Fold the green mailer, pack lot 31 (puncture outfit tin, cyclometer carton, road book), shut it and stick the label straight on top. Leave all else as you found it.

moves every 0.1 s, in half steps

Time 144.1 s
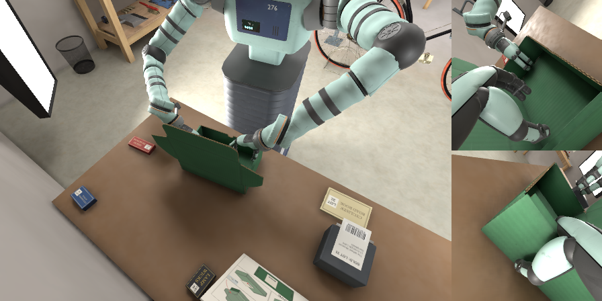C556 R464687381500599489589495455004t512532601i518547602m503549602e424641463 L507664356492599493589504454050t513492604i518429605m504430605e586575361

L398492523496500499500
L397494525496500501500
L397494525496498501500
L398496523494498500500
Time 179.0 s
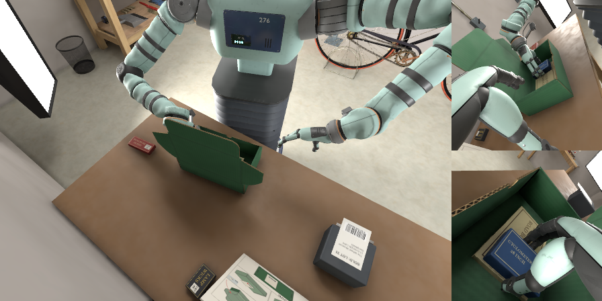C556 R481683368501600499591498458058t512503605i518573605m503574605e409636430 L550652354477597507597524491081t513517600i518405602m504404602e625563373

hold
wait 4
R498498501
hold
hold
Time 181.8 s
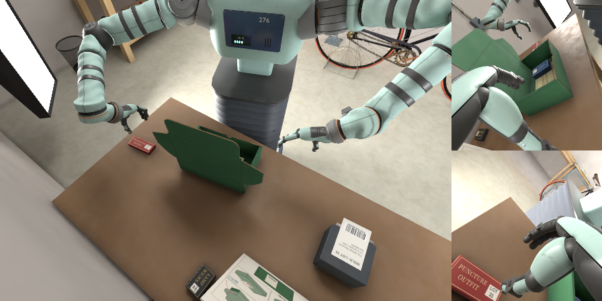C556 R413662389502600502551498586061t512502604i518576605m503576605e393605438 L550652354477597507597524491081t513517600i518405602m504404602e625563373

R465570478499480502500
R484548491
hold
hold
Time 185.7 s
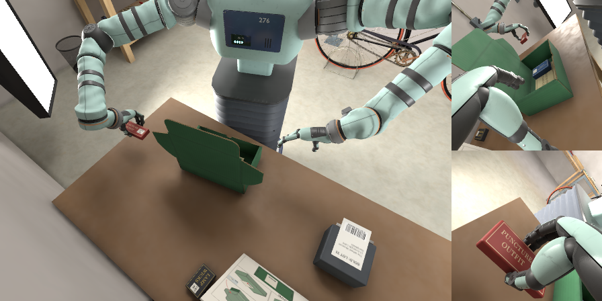C556 R413662389501600501548499588040t513512605i518564605m504565606e393603436 L550652354477597507597524491081t513517600i518405602m504404602e625563373

R557460572502524499500
R569478573502530499500
R580488539501538498500
R591494501501546498500
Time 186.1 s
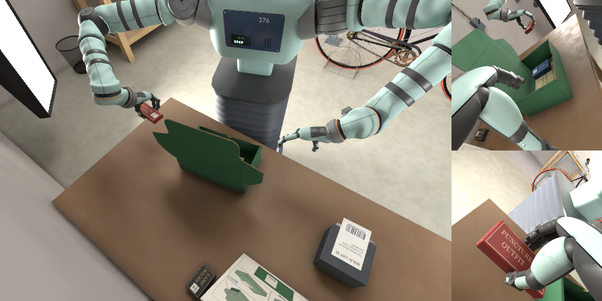C556 R428656401500600501567499575040t513512605i518564605m504565606e390598447 L550652355477597506597524491081t513517600i518405602m504404602e625563373

R594496470501548498500
R593496451501548498500
R592496445501548498500
R592496445499548498500
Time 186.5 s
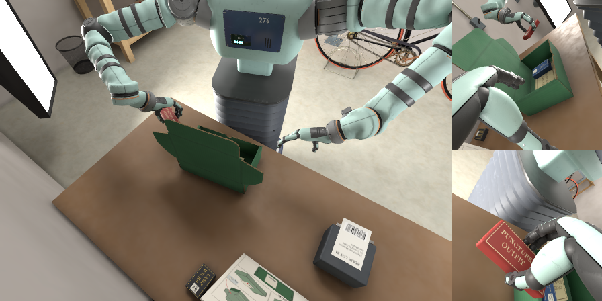C556 R448656392501600501589499546040t513512605i518564605m504565606e392604440 L550652354477597507597524491081t513517600i518405602m504404602e625563373

R592496447499548498500
R590496446499548498500
R590496444498548499500
R591496442498548499500
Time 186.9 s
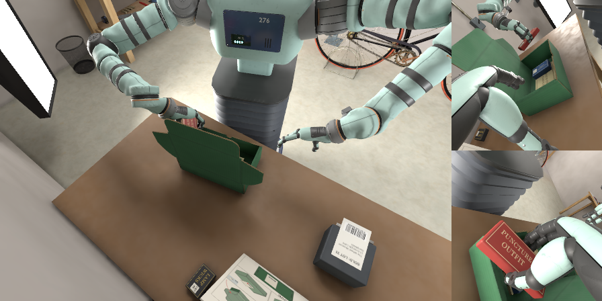C556 R468656379501600501599499512040t513512605i518564605m504565606e398610428 L550652354477597507597524491081t513517600i518405602m504404602e625563373

R592496445498548499500
R592496445496548499500
R590496444497548497500
R587504450499546498500
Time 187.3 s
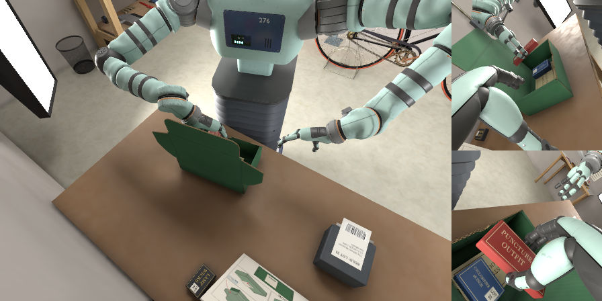C556 R488657366501600500597499476040t513512605i518564605m504565606e407614415 L550652354477597507597524491081t513517600i518405602m504404602e625563373

R567534461498536499500
R545566473496524499500t502517497i499489498m499493498
R522588489
R504592499498504499500e524568519
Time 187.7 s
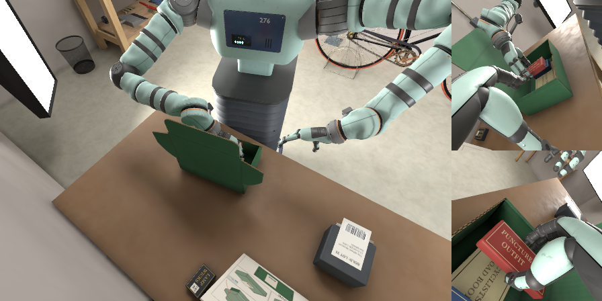C556 R498670360501600500591499458040t513512605i518564605m503564605e416623410 L551652354477597507597524491081t513517600i518405602m504404602e625563373

R499568502e515550519
R499538504
R499524502
R499520502
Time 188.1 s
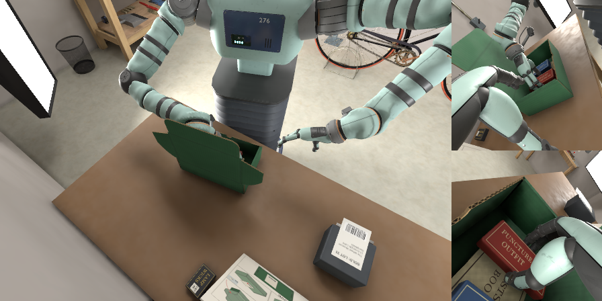C556 R498682360502600500591498458040t514512605i518564605m503564605e418631412 L550652354477597507597524491081t513517600i518405602m504404602e625563373

R499510502
hold
R499498502
hold
Rt500513498i500492499m501495499
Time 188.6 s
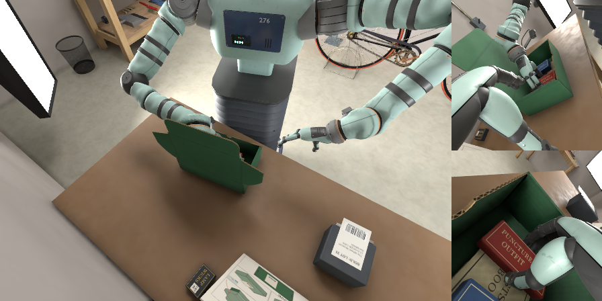C556 R498683360501600499591498458040t513512605i518565605m503564605e419632413 L550652354477597507597524491081t513517600i518405602m504404602e625563373

Rt500504500i500497500m500498500
Rt500499500i500501500m500501500
Rt500499500i500501500m500501500
Rt500499500i500502500m500502500
Rt500498500i500502500m500503500
Rt500495500i500506500m500506500
Rt500494500i500507500m500507500
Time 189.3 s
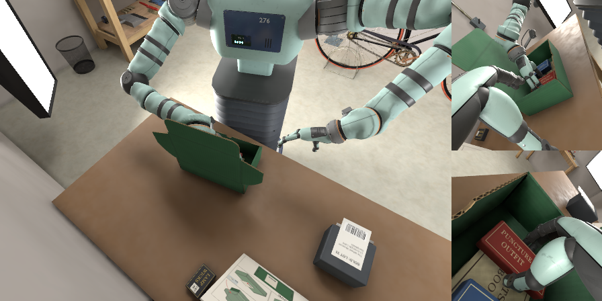C556 R498683360501600499591498458047t513508605i518568605m503568605e419632413 L550652354477597507597524491081t513517600i518405602m504404602e625563373

Rt499497500
hold
hold
hold
R499464502
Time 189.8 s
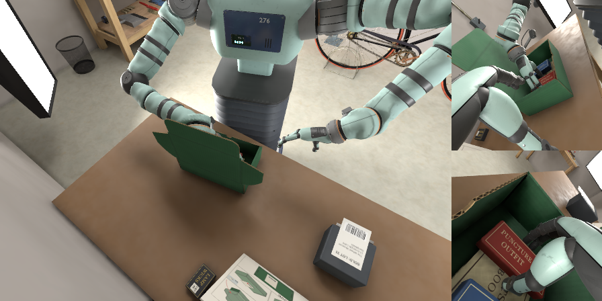C556 R498683360501600499591498458056t513505605i518574605m503573605e419632413 L550652354477597507597524491081t513517600i518405602m504404602e625563373

R499432502
R499422504
R499422504
R501422502
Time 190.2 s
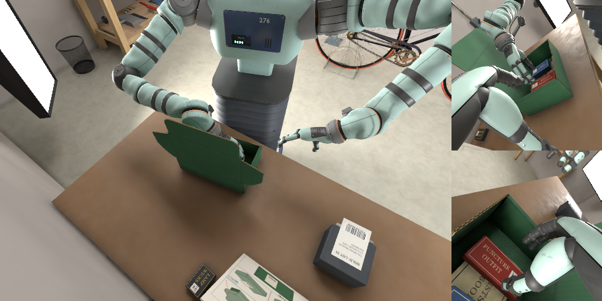C556 R498668360501600499590498457056t513505605i518574605m503574605e415623410 L550652354477597507597524491081t513517600i518405602m504404602e625563373

R501428502
R499454502
hold
hold
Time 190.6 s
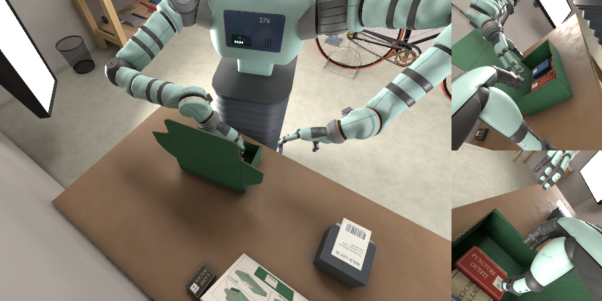C556 R498658360501600499591498458056t513505605i518574605m503574605e414617407 L550652354477597507597524491081t513517600i518405602m504404602e625563373

hold
B496501496
B485506483
B471512468
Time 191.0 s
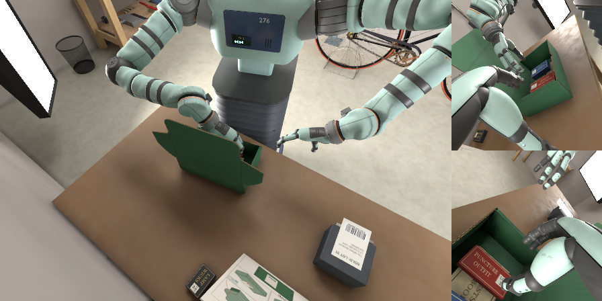C556 R497659362502600500590498456056t513505605i518574605m503574605e415617412 L549653355477597508597524489081t513517600i518405602m504404602e625563374

B461516457
B459516456
B465513463
B479508477
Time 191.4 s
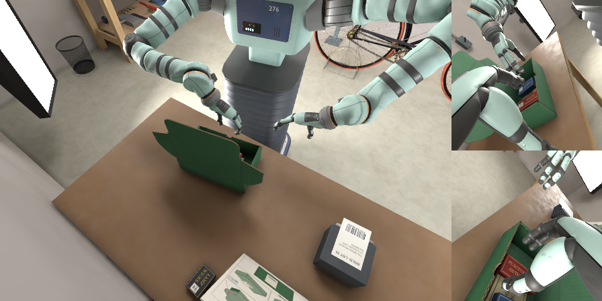C556 R499657383501600498583498445056t513505605i518574605m503574605e421617441 L549651370477597509594524477081t513517600i518405602m504404602e625563376

hold
hold
hold
hold
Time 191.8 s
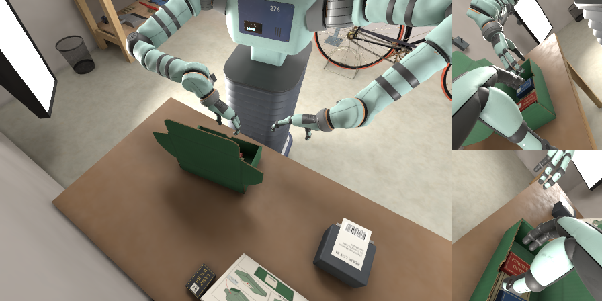C556 R497659382502600500582498443056t513505605i518574605m503574605e422617443 L547653368478597511594524476081t513517600i518405602m504404602e624563375

hold
hold
hold
hold
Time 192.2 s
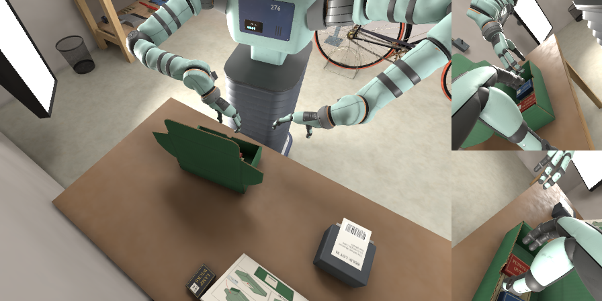C556 R498658383501600499583498444056t513505605i518574605m503574605e422617444 L548652370478597510594524475081t513517600i518405602m504404602e625563376

hold
hold
hold
R497492497494504500500
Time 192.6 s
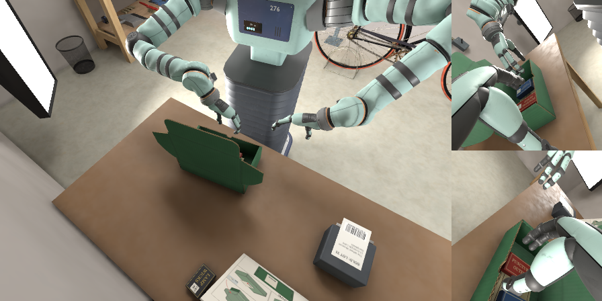C556 R497658383501600499582498444056t513505605i518574605m503574605e422617443 L548652369478597510594524475081t513517600i518405602m504404602e625563376

R488486478485508500500e493490502
R478480461478512498500e488476505
R467468447466514497500e483470510
R457452438455514496500e479464517
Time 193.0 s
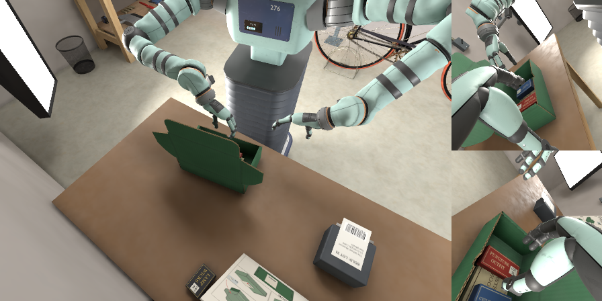C556 R493654374502598482577487438056t513505605i518574605m503574605e420612445 L548652369478597510594524475081t513517600i518405602m504404602e625563376

R454432435447510496500e476458518
R452414441439502495500e475452524
R457402455433492496500e473450530
R463392475432480498500e476444533
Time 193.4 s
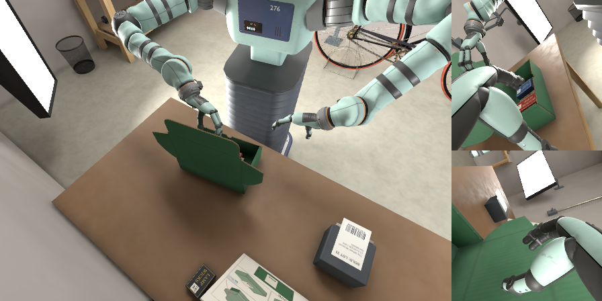C556 R483636359505580441575458449056t513505605i518574605m503574605e414601450 L548652369478597510594524475081t513517600i518405602m504404602e625563376

R474396505437466503500e476442541
R482410534445454512500
R487434563459446520500e483444547
R483460583472440527500e487444548
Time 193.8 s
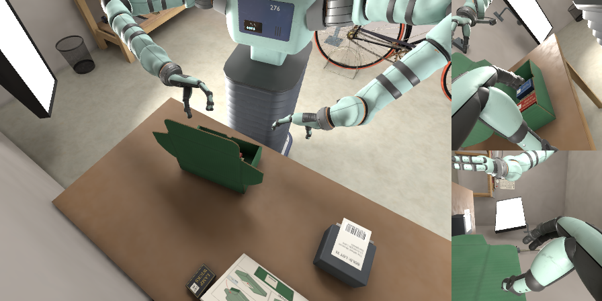C556 R478615364524552418588453496056t513505605i518574605m503574605e409588461 L548652369478597510594524475081t513517600i518405602m504404602e625563376

R475490597486440534500e490450549
R463514602502446538500e492458552
R451526602513452541500e495460546
R440532597521460543500e499468539
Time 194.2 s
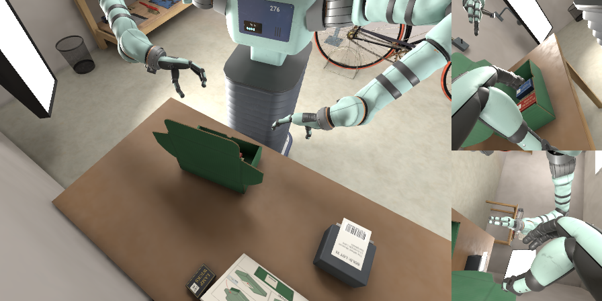C556 R471618386541559431591478534056t513505605i518574605m503574605e407578473 L548653369478597510594524475081t513517600i518405602m504404602e625563376

R433530589526470541500
R437528578528480535500
R447520562523486529500
R460512545519492522500
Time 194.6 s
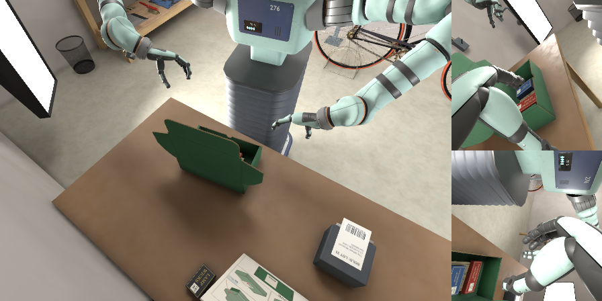C556 R457624404532580449588495547056t513505605i518574605m503574605e407573482 L548652369478597510594524475081t513517600i518405602m504404602e625563376

R475506528513496514500
R488502513506498508500
hold
hold
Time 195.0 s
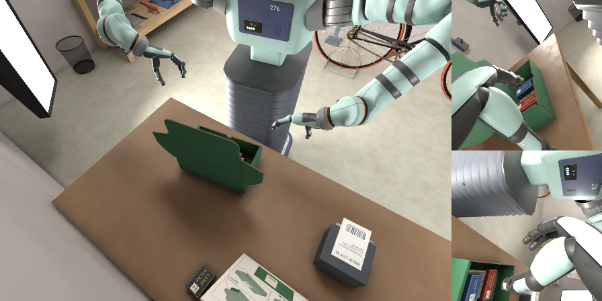C556 R453626408527585455587498549056t513505605i518574605m503574605e408572483 L548652369478597510594524475081t513517600i518405602m504404602e625563376

hold
hold
R503496503
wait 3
Li500497498
Lt500499501i501500500m500501501
Lt500496502i500503501m500504502
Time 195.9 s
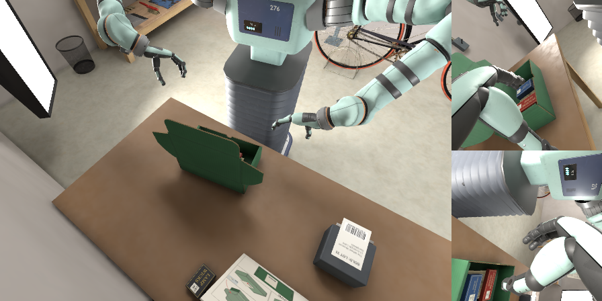C556 R453626408527585455587498549056t513505605i518574605m503574605e408572483 L548652369478597510594524475081t512517600i518406602m504404602e625563376

Lt500493504i500505502m500506503
hold
Lt500497501
Lt500499501m500502501
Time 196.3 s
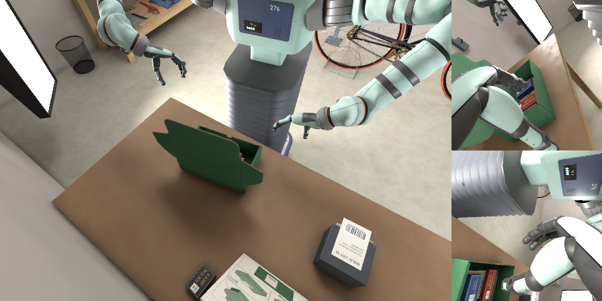C556 R453626408527585455587498549056t513505605i518574605m503574605e408572483 L548652369478597510594524475081t512510603i518413605m504410605e625563376

hold
Rm500499500 Lt500498501i501500500
R508492492502514494500t500505500i500494500m500494500 L499492496498506501500t500489501i500506500m500506500
R519486476504536487500t500511500i500489500m500489500 L494486486491514504500t500487501i500511500m500512500e495508495
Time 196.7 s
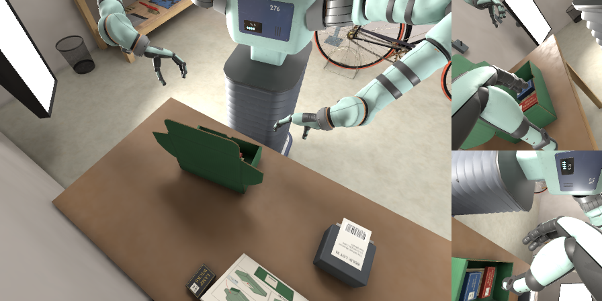C556 R454625406526585453591494541051t513507605i518571606m503571606e408572483 L547651368478597509593524472077t512505605i518417606m504413605e624562375

R523482469504550485500t500505500i500497500m500499500 L491484481488520507500t500488501i500510500e501508496
R526480468505552483500t501516498i500491499m501495499 L491482479488522507500t500489500i500510500m500512500e498512493
R526480466505552481500t500501500i500497500m500496500 L491482481488522507500t500489500i500512500m500512500e498512493
R526480466505554481500i500498500m500497500 L491482481488520507500t500489500i500511500m500512500e496510493
